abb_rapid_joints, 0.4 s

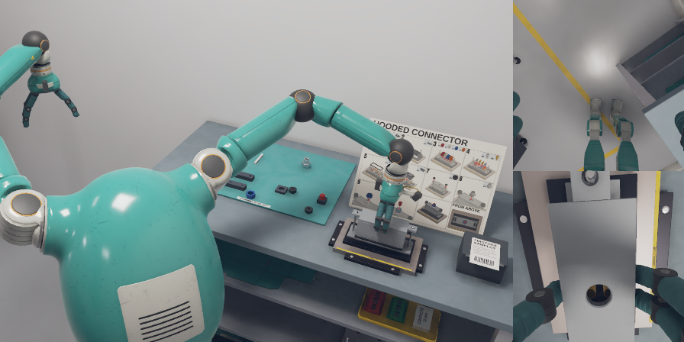R joints 152 98 70 82 63 76 -99, -141 -692 100, 0 2 -100, -62 78 2, 51, tips 0 -34 145, 12 34 147, -12 34 147. L joints 129 45 -75 64 -72 108 -40, 552 98 274, 0 0 -100, 0 -100 0, 126, tips 0 75 145, 12 -74 147, -12 -74 147. Torso joints 435. Base. Camera -999 208 1031, 73 -40 -55, -46 -89 4
T_ROB_R: MoveAbsJ [151.7,97.6,69.6,81.5,63.3,76.4,-99.4], vmax, fine, tool0;
T_ROB_R: g_MoveTo 50.7;
T_ROB_R: Set_thumb [0.0,-34.2,145.3];
T_ROB_R: Set_index [11.5,33.5,146.5];
T_ROB_R: Set_middle [-11.5,33.8,146.8];
T_ROB_L: MoveAbsJ [128.9,45.2,-74.8,63.8,-71.5,107.8,-39.6], vmax, fine, tool0;
T_ROB_L: g_MoveTo 126.1;
T_ROB_L: Set_thumb [0.0,75.1,145.4];
T_ROB_L: Set_index [11.5,-74.1,146.5];
T_ROB_L: Set_middle [-11.5,-74.1,146.5];
Set_torso [435.3];
Set_base [0.0,0.0,0.0];

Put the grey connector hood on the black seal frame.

T_ROB_R: MoveAbsJ [151.9,97.9,70.4,81.8,63.2,75.2,-99.4], vmax, fine, tool0;
T_ROB_R: g_MoveTo 35.8;
T_ROB_R: Set_thumb [0.0,-6.3,136.4];
T_ROB_R: Set_index [11.5,11.6,141.5];
T_ROB_R: Set_middle [-11.5,10.9,141.5];
